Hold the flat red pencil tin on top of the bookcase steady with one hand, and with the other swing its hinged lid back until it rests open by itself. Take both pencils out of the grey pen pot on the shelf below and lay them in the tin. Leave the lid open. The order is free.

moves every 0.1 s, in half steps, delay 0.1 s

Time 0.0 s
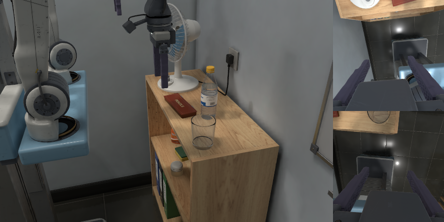C528 R495587446500600500524500403080e429503424 L452560558500600500524500403080e397503509

hold
R500506500 L500506500
R500518500e500518500 L500518500e500518500
R500538500e500536500 L500536500e500536500
R500554500e500550500 L500554500e500550500
R500562500e503554500 L500562500e500554500
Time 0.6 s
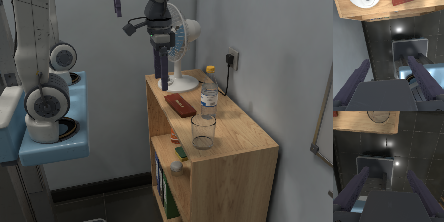C528 R495590446500600500524500403080e429505424 L452562558500600500524500403080e397505509

R500560500e501554502 L500560500e500554500
R500552500e500554500 L500552500e500554500
R500536500e496550498 L500536500e500550500
hold
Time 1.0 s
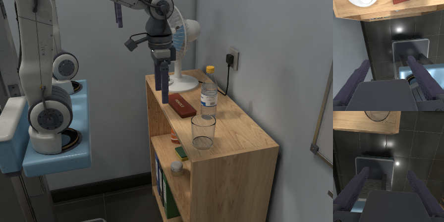C528 R495601446500600500524500403080e429517424 L452573558500600500524500403080e397517509

hold
hold
hold
R501510514505504496500 L510512497500506500500
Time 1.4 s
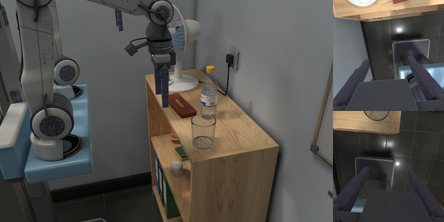C528 R495602446500600500524500403080e428519424 L452575558500600500524500403080e397518509

R503520530508510491500 L522526493500514500500
R504532552515518486500 L538542487501524502500
R504542569520524483500 L550556483503534500500
R506550581524530479500 L559566478503540500500
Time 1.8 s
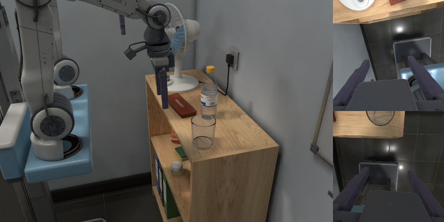C528 R496607453507600507515505401080e428518424 L457580556499600501512501401080e399518511

R506554588528532477460 L565572476504544499500
R506554591530532477460 L569576476504544499500
R507552592532532476460 L569578476506546498500
R507552592533532478482 L570578473506546498500
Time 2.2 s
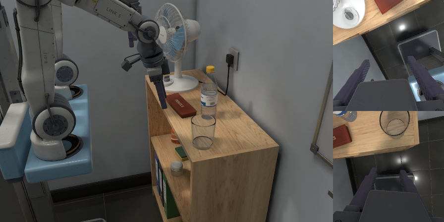C528 R497615466520596518501518402038e427518425 L467591553500600503490503401080e403518514

R506552591534532479500 L570578473506546498500
R506552591536530481500 L570578473506546498500
R506550588538530481500 L568578474508546497500
R506548588540528483500 L567578472506546495500
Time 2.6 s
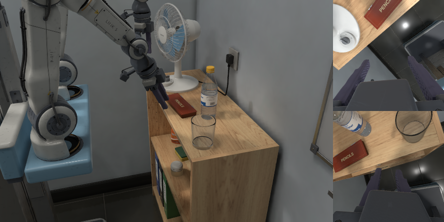C528 R498624481536588531487537408029e431519428 L478604548501600507464507407080e411519517

R505546586540526483500 L567578472506546495500
R502546586541524484500 L567578472506546495500
R499544586544522485500 L568578471508546497500
R500540583545520486500 L568578471508544494500
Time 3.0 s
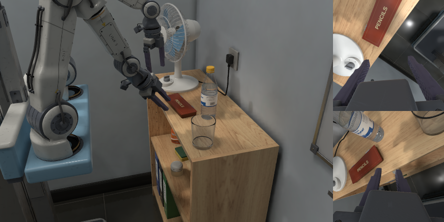C528 R499632495549576542478558422029e439521438 L489618544506599510441511420080e421521519

R500540577546518488500 L567578472508544494500
R502538573546516488500 L565578474508544494500
R502536569548516487500 L562578473508546494500
R502534566548514487500 L559576476508544494500
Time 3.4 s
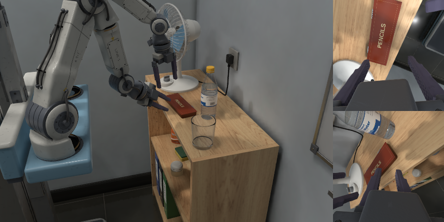C528 R500640510561557555475580445029e450532459 L502632539512599512421517441080e436527519

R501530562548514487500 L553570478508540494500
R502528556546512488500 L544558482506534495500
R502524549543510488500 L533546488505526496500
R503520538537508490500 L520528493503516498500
